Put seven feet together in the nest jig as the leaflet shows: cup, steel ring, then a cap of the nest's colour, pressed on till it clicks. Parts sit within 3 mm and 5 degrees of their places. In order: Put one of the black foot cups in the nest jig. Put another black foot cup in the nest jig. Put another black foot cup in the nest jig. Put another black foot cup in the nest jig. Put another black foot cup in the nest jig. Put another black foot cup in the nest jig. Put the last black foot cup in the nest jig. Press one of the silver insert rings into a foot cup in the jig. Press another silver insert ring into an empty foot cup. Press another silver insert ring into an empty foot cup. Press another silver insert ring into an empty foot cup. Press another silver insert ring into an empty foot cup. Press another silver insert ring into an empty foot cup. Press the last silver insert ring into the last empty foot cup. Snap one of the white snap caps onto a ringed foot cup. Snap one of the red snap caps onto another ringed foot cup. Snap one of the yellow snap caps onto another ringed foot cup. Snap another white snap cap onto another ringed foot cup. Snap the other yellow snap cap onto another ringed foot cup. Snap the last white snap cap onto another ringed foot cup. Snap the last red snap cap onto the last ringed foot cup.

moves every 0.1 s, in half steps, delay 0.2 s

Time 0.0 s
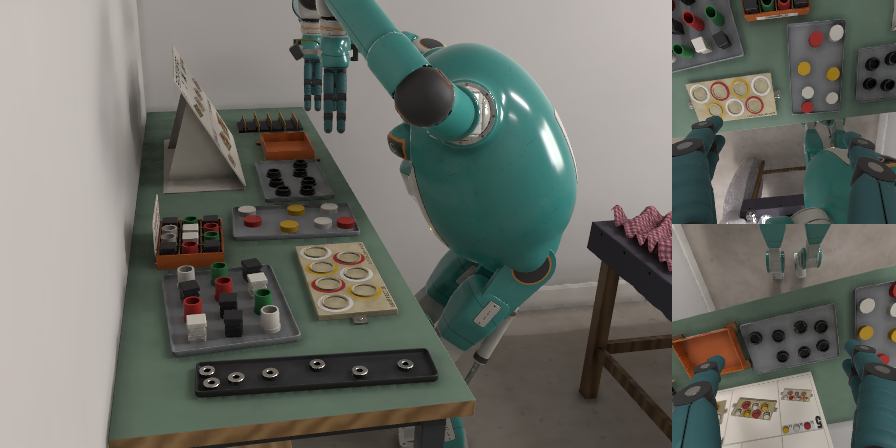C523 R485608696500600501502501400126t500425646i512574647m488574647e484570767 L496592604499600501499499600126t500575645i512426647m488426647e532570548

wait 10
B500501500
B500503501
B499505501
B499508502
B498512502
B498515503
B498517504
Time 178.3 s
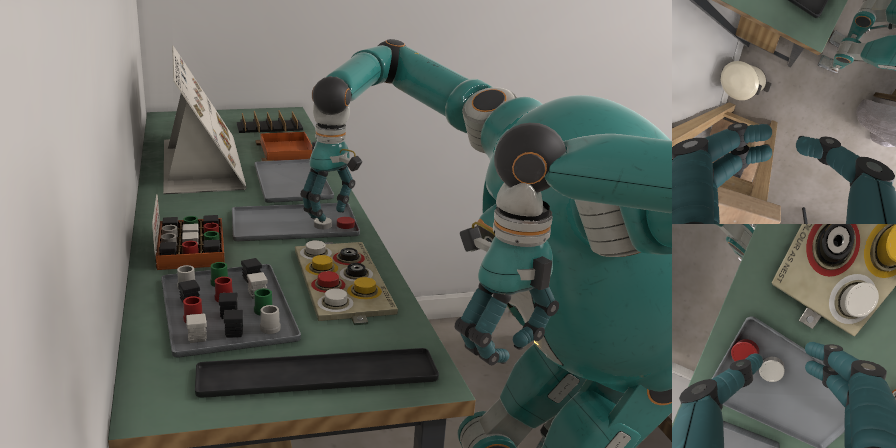C523 R495646617500600500431500428046t500468646i512531646m488531646e533581682 L546617440499600500585501553022t500520629i512481631m488481631e620565428

R497520512
R499508502502500501500
hold
hold
R500516500t500504500i500496500m500496500
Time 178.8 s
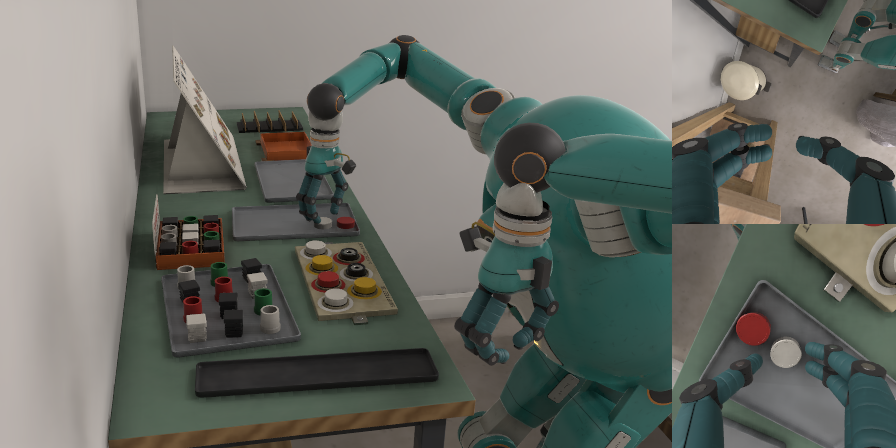C523 R493651623500600500432500426046t500468646i512531646m488531646e535581683 L546617440499600500585501553022t500520629i512481631m488481631e620565428

R500528500t500512500i500488500m500488500
R500520500t500512500
R500504500t500504499i500498500m500498500
R500498500t500509496i500494498m500494498
Rt500518493i500487496m500487496
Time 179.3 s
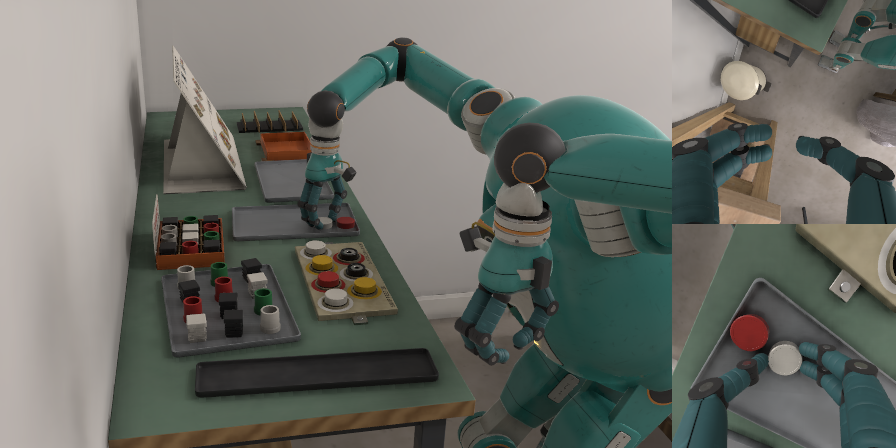C523 R493654623500600500432500426031t500475646i512524647m488524647e535583683 L546617440499600500585501553022t500520629i512481631m488481631e620565428

Rt500521492i500483495m500484495
Rt500519493m500484495
R500498500t500520492i500483494m500483494
R500494500
R502480497
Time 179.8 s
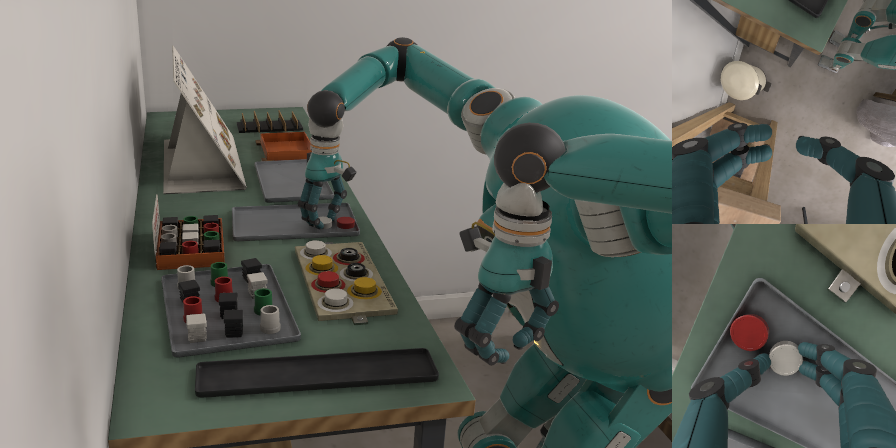C523 R493654623500600500432500426029t500477645i512523646m488523646e535582683 L546617440499600500585501553022t500520629i512481631m488481631e620565428

R503466488499498502500
R512460460496490502500
R520460431496484502500e466500479
R527470410495480504500
R529484399495478504500
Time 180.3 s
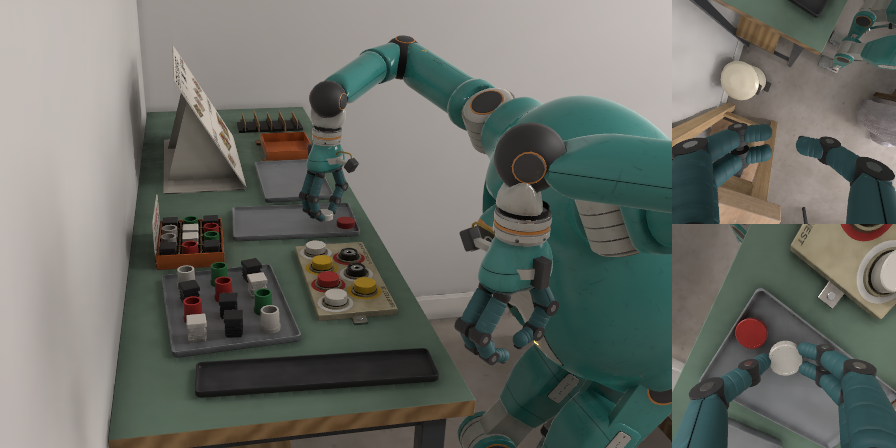C523 R495647617499600498436498423028t500477645i512523646m488523646e531582681 L546617440499600500585501553022t500520629i512481631m488481631e620565428

R530496397493478503500
R529498396492478504500
R530500395492478504500
R530502397493478503500e431522423
R528506401492478502500e441516419
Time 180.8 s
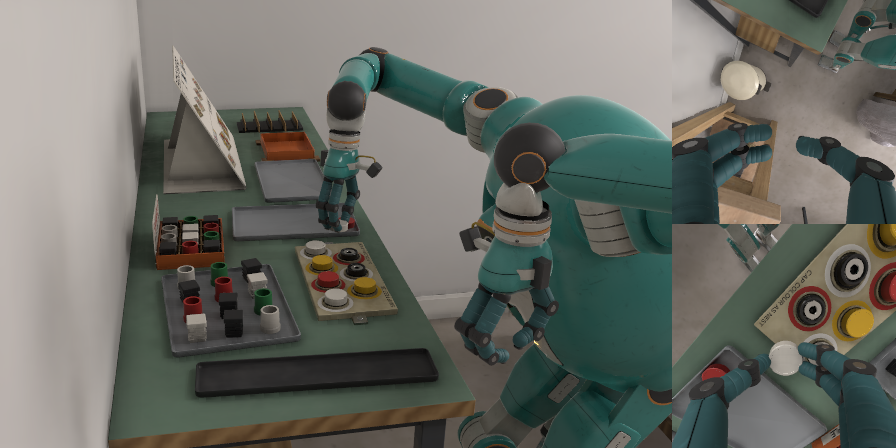C523 R502644590496600493453491412028t500477645i512523646m488523646e513588666 L546617440500600500585501553022t500520629i512481631m488481631e620565428

R525508409493482503500
R520514431494488501500
R513520458
R505512482
hold
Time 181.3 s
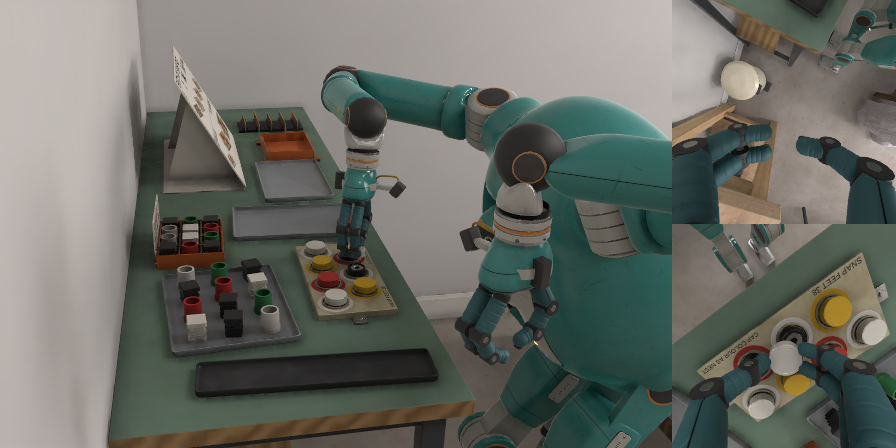C523 R508646567496599487467486407028t500477645i512523646m488523646e501593648 L546617440499600500585501553022t500520629i512481631m488481631e620565428

hold
R502508501
R502516501
R499514497
R498506492502500501500
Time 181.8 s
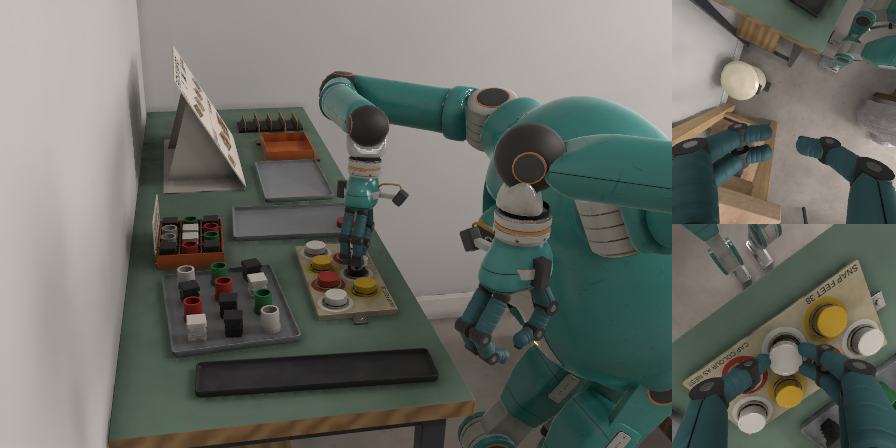C523 R509649566496599486467486407028t500477645i512523646m488523646e500594648 L546617440499600500585501553022t500520629i512481631m488481631e620565428

R497502491508500498500
R497502493515500496500
R499504494518500495500
R498504496518500495500
R500506500511500495500
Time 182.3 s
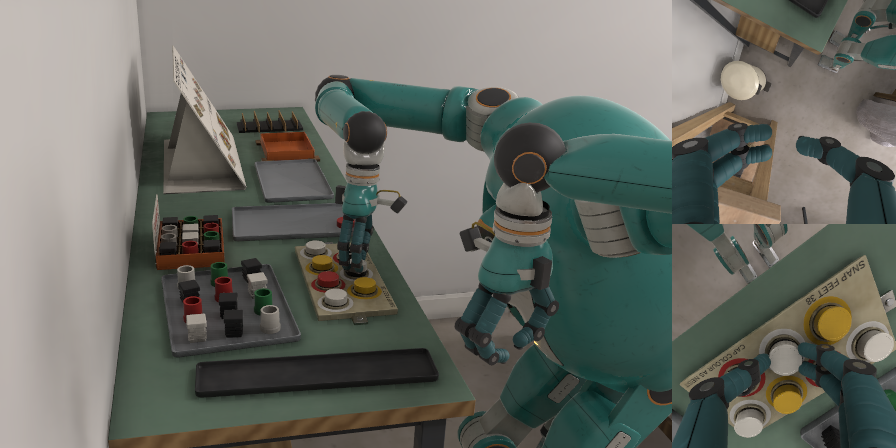C523 R509650565498600495467495406028t500477645i512523646m488523646e497595641 L546617440499600500585501553022t500520629i512481631m488481631e620565428

R501510503
R501514503
R501516503
R501516503
R501512503
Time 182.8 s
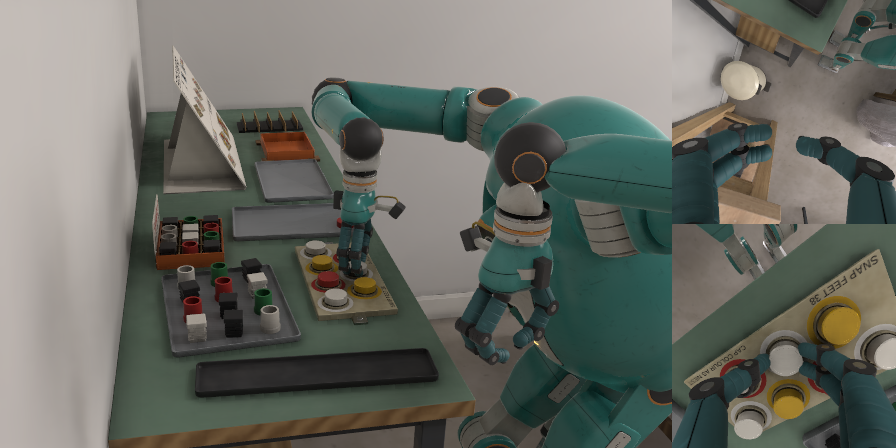C523 R509652565500600500467500406028t500477645i512523646m488523646e497596638 L546617440499600500585501553022t500520629i512481631m488481631e620565428

R501506503
R501500503
hold
hold
R500502500
hold
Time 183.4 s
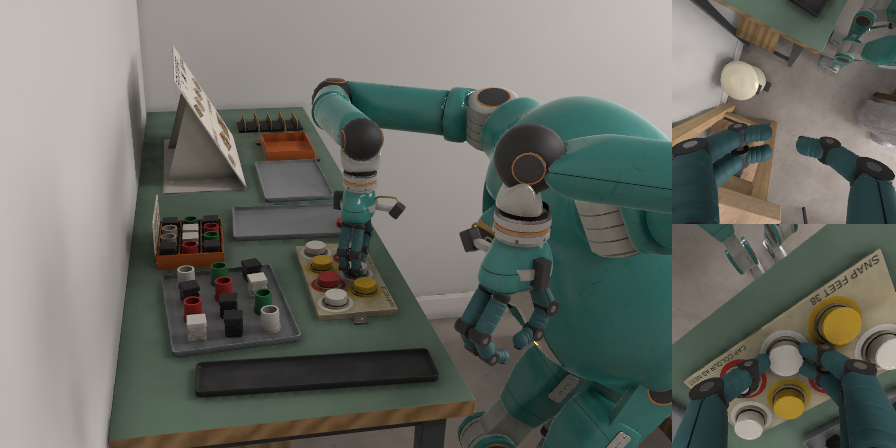C523 R509652565500600500467500406028t500477645i512523646m488523646e497595639 L546617440499600500585501553022t500520629i512481631m488481631e620565428

Rt500515495i500487496m500488496
Rt500505499i500496499m500496499
R500504500t500499500i500501500m500501500
R500502500t500498500i500502500m500502500
R500500500t500497500i500503500m500503500
R500496500t500497500i500504500m500504500
R501492503t500494500i500505500m500505500
R500482507
R498474518
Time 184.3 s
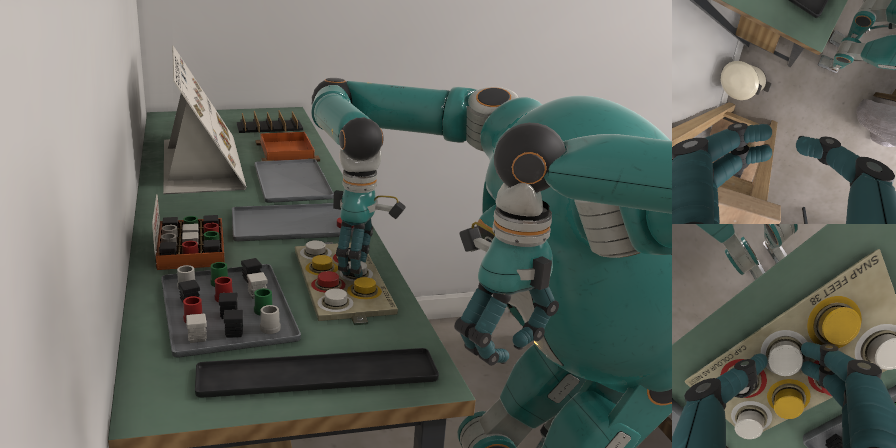C523 R509651565500600500467500406039t500472645i512528646m488528646e497595639 L546617440499600500585501553022t500520629i512481631m488481631e620565428

R497470548500494500500
R495472579500490500500
R494482599500488500500
R492492605500486500500e567474608
R493498608502486501500e580470604
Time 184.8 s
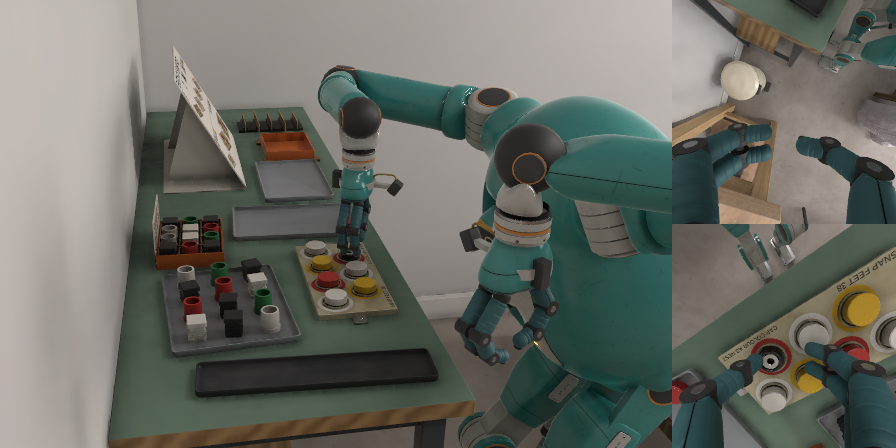C523 R508644580500600500472500404045t500468645i512530646m488530646e504590655 L546617440499600500585501553022t500520629i512481631m488481631e620565428

R493500608503486499500
R493500608500486500500
R493506608500486500500
R493510604502488501500
R493518594502488501500
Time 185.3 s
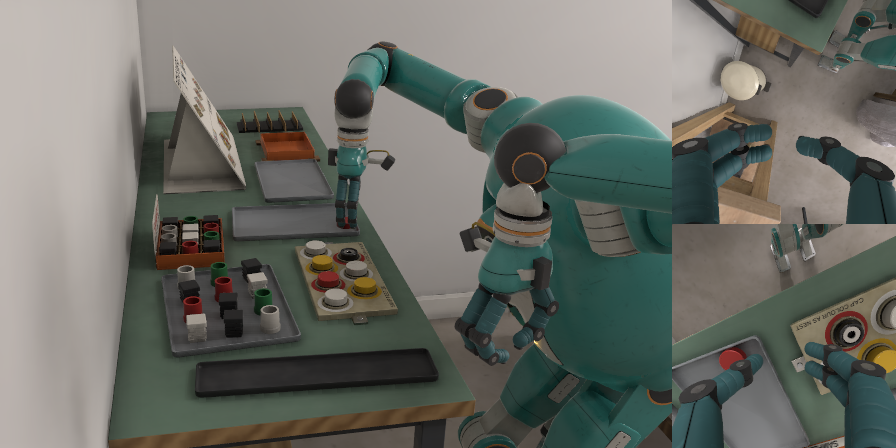C523 R506644609500600500485500401045t500468645i512530646m488530646e530581680 L546617440499600500585501553022t500520629i512481631m488481631e620565428

R494526566
R495530535
R498520513
hold
hold
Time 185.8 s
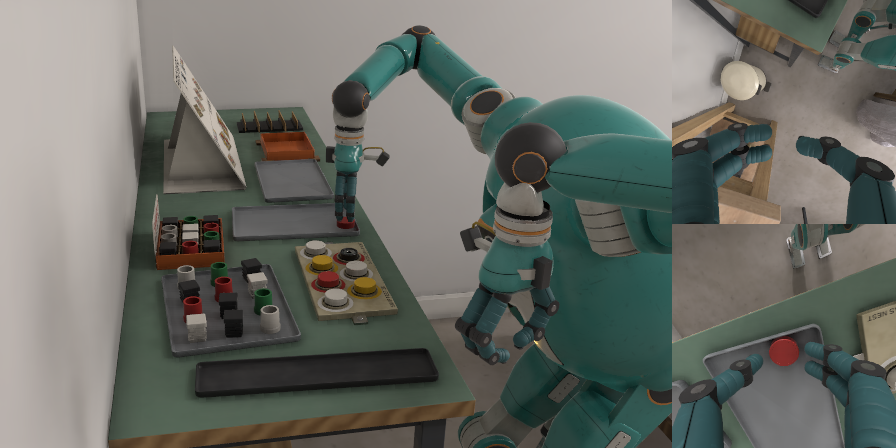C523 R505650624500600500490500400045t500468645i512530646m488530646e544576686 L546617440499600500585501553022t500520629i512481631m488481631e620565428

hold
R501520498t500508500i500492500m500493500
R501536498t500511500i500489500m500489500
R501526498t500508501i500493501m500493501
R500504500t500504499i500497500m500497500
Rt500512496i500492497m500491497
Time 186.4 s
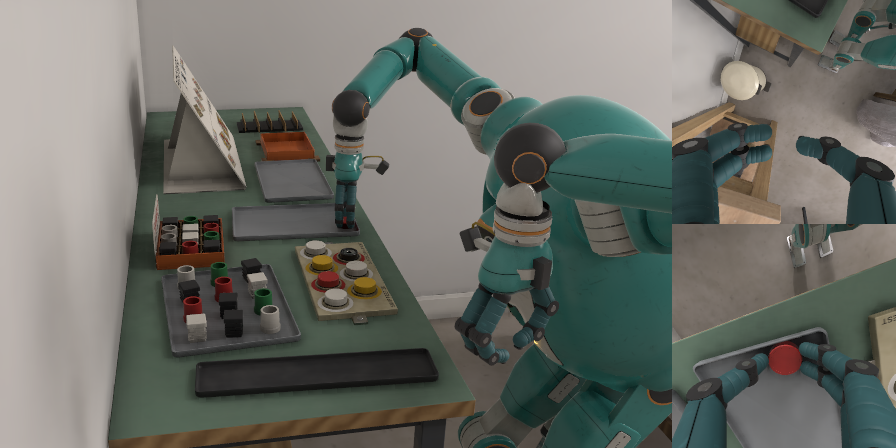C523 R505655624500600500490500400031t500475646i512523647m488524647e542578686 L546617440499600500585501553022t500520629i512481631m488481631e620565428

R500500500t500520492i500486495m500485495
Rt500520492i500485495m500485495
Rt500521492i500484495m500483495
R500498500
R500494500
R499482497
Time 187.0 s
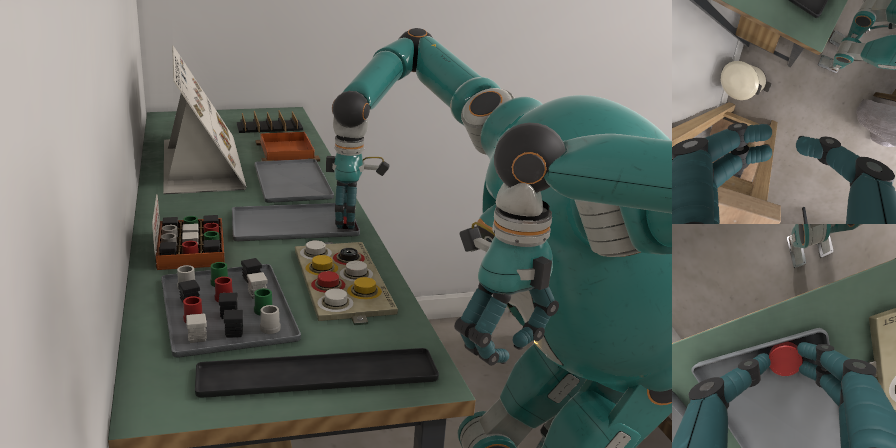C523 R505654624500600500490500400029t500477645i512522646m488523646e542578686 L546617440499600500585501553022t500520629i512481631m488481631e620565428

R501470491
R501460467496498499500
R501458441493498500500
R501468419490500501500
R500482406490500501500e425526462
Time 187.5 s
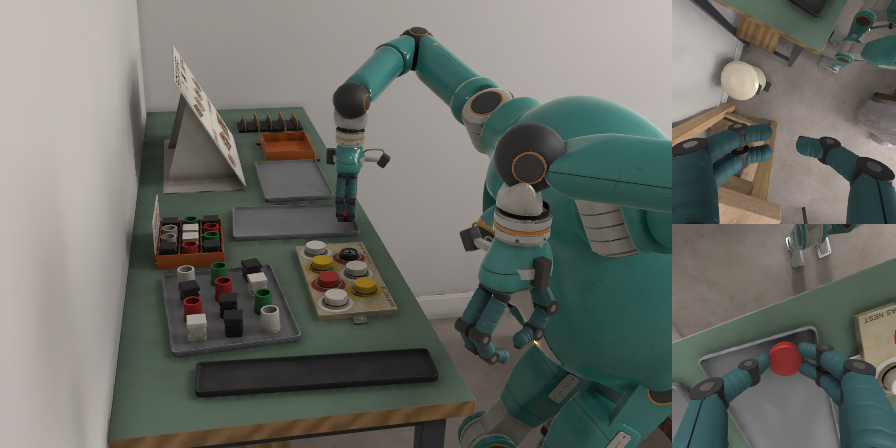C523 R505647619499600498491498400028t500477645i512522646m488523646e539578685 L546617440499600500585501553022t500520629i512481631m488481631e620565428

R501494402490500501500
R501500402490500501500
R502504407490500501500
R502508415490500501500
R501516438
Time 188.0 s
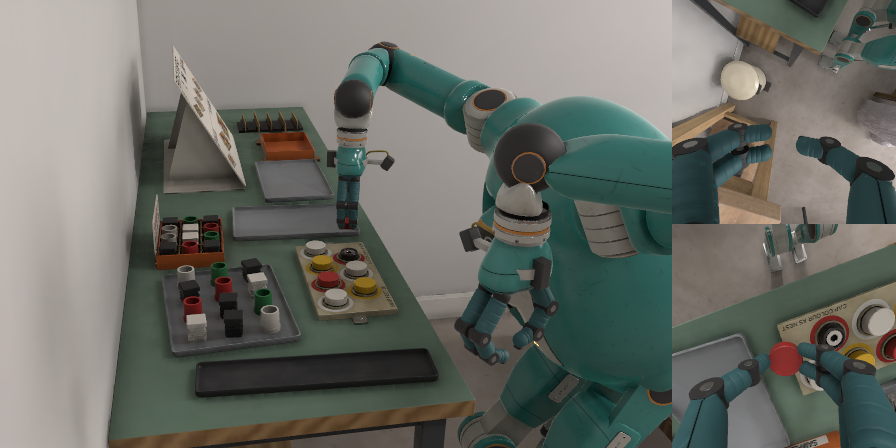C523 R505644594499599490491490401028t500477645i512522646m488523646e518586672 L546617440499600500585501553022t500520629i512481631m488481631e620566428

R500518464
R500512486
hold
hold
R500500500
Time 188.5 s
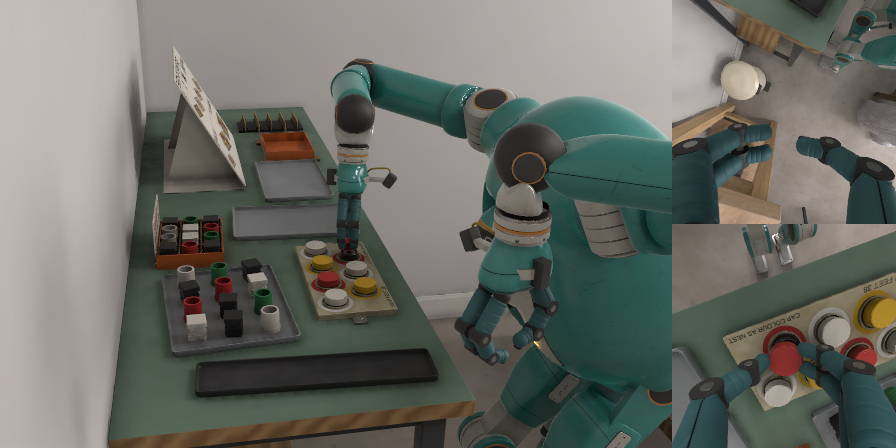C523 R505647582498599486491486401028t500477645i512522646m488523646e511591665 L546617440499600500585501553022t500520629i512481631m488481631e620566428

hold
R503502499
hold
R504504501498500499500
R503504502
R502506501
R500508500
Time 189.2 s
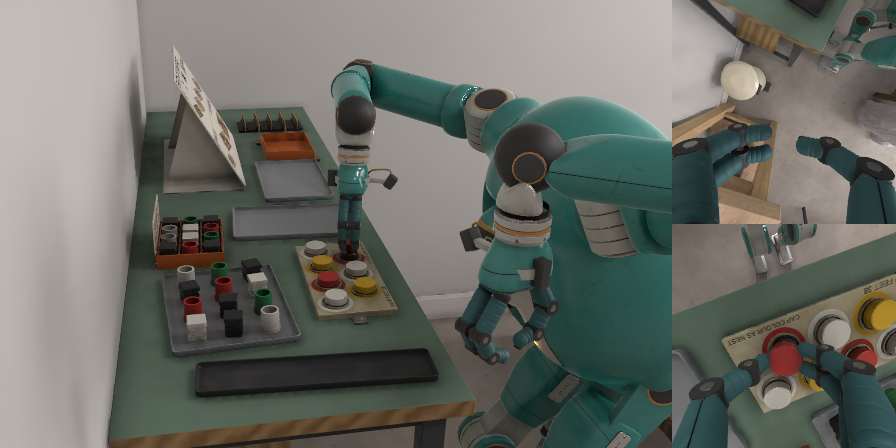C523 R506648582499599485491485401028t500477645i512522646m488523646e511591665 L546617440499600500585501553022t500520629i512481631m488481631e620566428

R499506494
R498502489502500501500
R498502489507500500500
R500504493516500498500
R502504494518500498500
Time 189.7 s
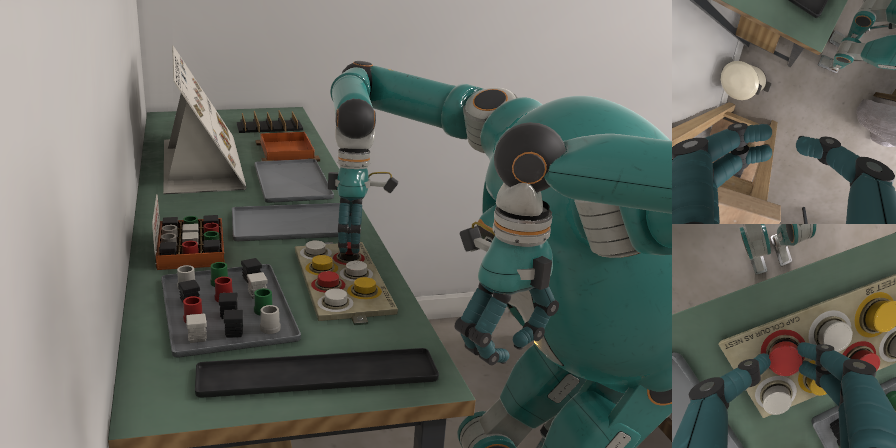C523 R506649581498599487491486401028t500477645i512522646m488523646e509592663 L546617440499600500585501553022t500520629i512481631m488481631e620566428

R501504496518500498500
R501508498512500501500
R501510503504500501500
R501514503
R499516502
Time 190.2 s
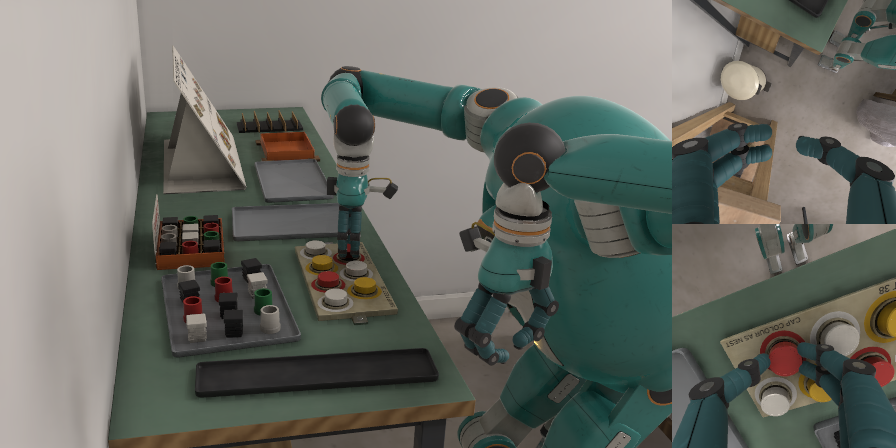C523 R506651581499600500491500400028t500477645i512522646m488523646e504593655 L546617440499600500585501553022t500520629i512481631m488481631e620566428

R500514500
hold
R502504501
R502500501
R502498501
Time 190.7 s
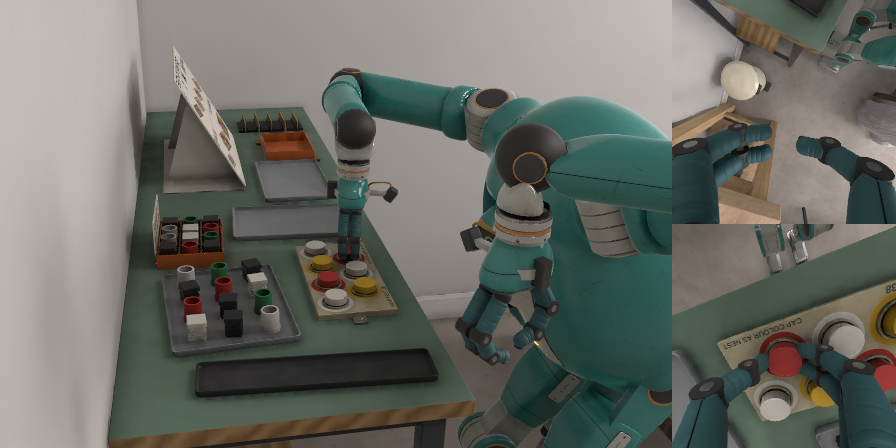C523 R506652581499600499491499400028t500477645i512522646m488523646e504594656 L546617440499600500585501553022t500520629i512481631m488481631e620566428

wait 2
R500500500m500483494
Rt500515495i500488497m500487496
R500502500t500505499i500496499m500495499
Rt500499500i500501500m500501500
Rt500498500i500502500m500502500
R500500500t500497500i500503500m500503500
R500496500t500497500i500504500m500504500
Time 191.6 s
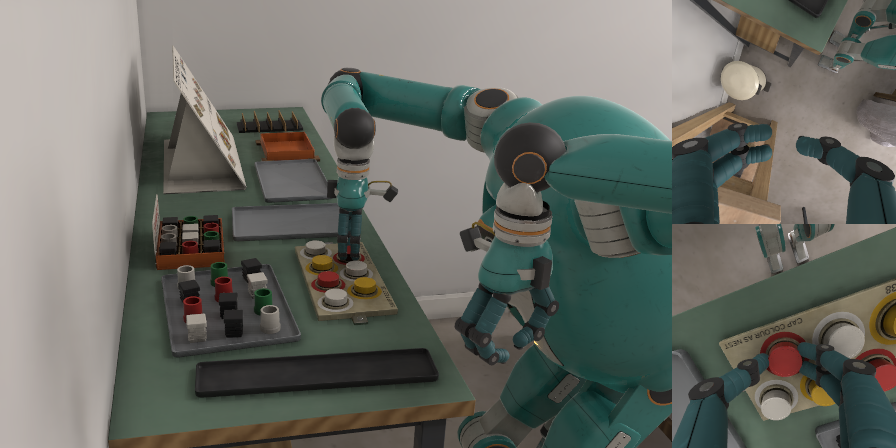C523 R506652581500600500491500400032t500475645i512524646m488525646e504594656 L546617440499600500585501553022t500520629i512481631m488481631e620566428

R500492500t500493500i500507500m500507500e501486498
R497480501e502482501
R493464500m500503500
R478440500
R467416499i500501500
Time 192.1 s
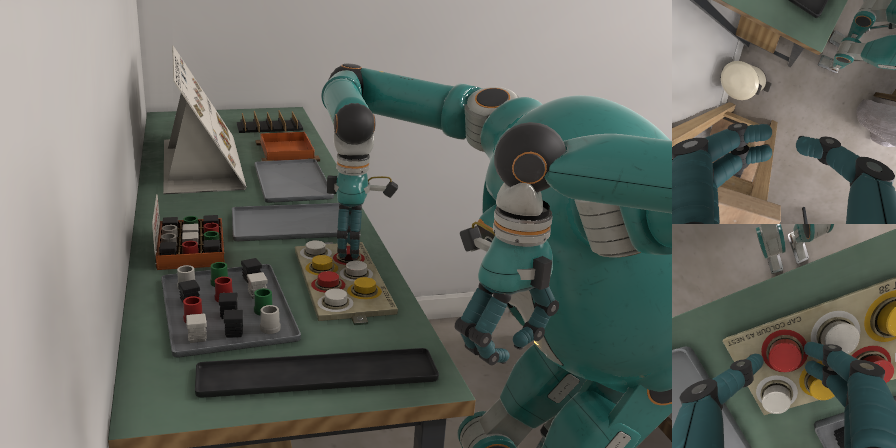C523 R505647581500600500491500400047t500468645i512531647m488532647e505591656 L546617440500600500585500553022t500520629i512481631m488481631e620566428

R457408500
R455412499
R462432499
R474454499
R486476500
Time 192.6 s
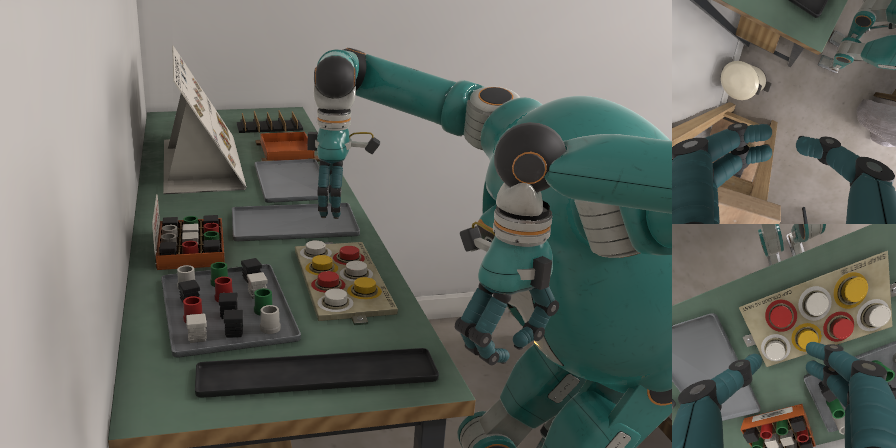C523 R495626581500600500491500400047t500467645i512532647m488532647e505582653 L546617440499600500585501553022t500520629i512481631m488481631e620566428

hold
hold
hold
hold
hold
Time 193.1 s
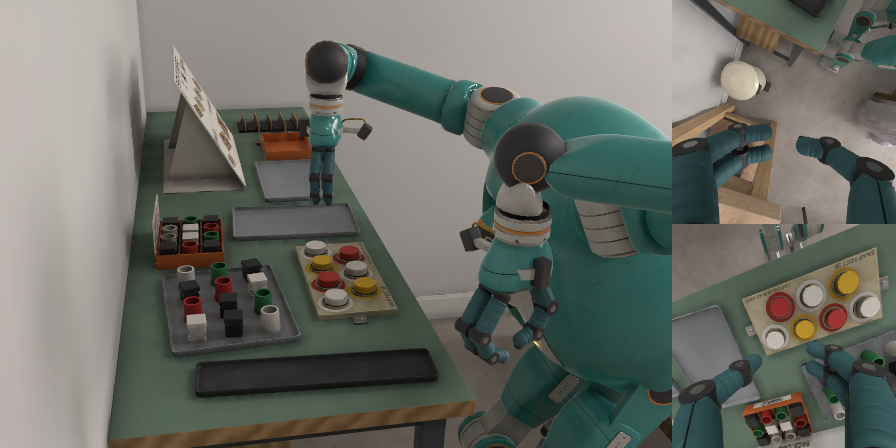C523 R493623581500600500491500400047t500467645i512532647m488532647e504581653 L546617440499600500585501553022t500520629i512481631m488481631e620566428

hold
hold
hold
hold
hold
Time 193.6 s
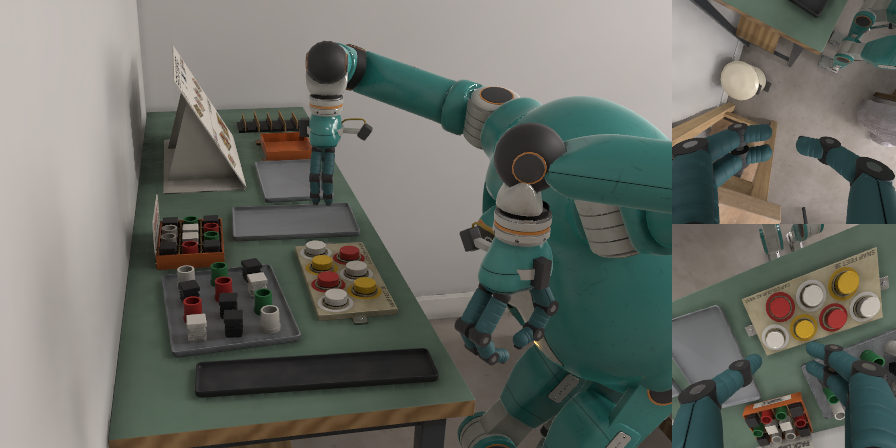C523 R493623581500600500491500400047t500467645i512532647m488532647e504581653 L546617440499600500585501553022t500520629i512481631m488481631e620566428

done
